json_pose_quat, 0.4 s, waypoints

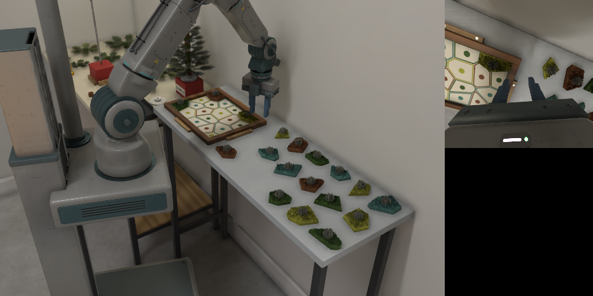R 503 227 850, 0 0 -100, 73 -69 0, 40. Camera 96 -1091 1621, 17 81 -55, 98 -21 -1
{"arm": {"position": [0.503, 0.227, 0.850], "rotation": [0.001, -0.918, -0.396, 0.002], "gripper": 0.040}}

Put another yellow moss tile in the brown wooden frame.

{"arm": {"position": [0.568, 0.171, 0.839], "rotation": [-0.001, -0.918, -0.396, 0.000]}}
